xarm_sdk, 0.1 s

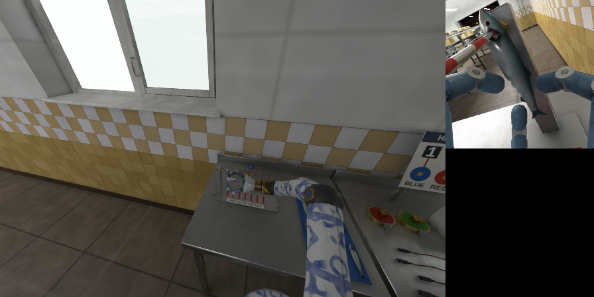R 586 301 1007, -6 100 3, 59 6 -80, 36, tips 0 -26 132, 24 13 132, -21 12 131. Base. Camera 26 174 1577, 81 21 -54, 25 -97 0
arm.set_servo_cartesian([586.5, 300.8, 1006.8, -87.7, -36.5, 2.0])
arm.set_gripper_position(213)
arm.move_thumb(0.0, -25.8, 131.9)
arm.move_index(23.6, 13.1, 132.0)
arm.move_middle(-21.5, 11.8, 131.4)
base.move(0.0, 0.0, 0.0)

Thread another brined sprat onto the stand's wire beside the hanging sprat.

arm.set_servo_cartesian([586.1, 298.7, 1006.5, -87.7, -36.5, 2.0])
arm.set_gripper_position(233)
arm.move_thumb(0.0, -27.8, 131.9)
arm.move_index(23.8, 13.3, 132.1)
arm.move_middle(-24.5, 13.8, 132.3)
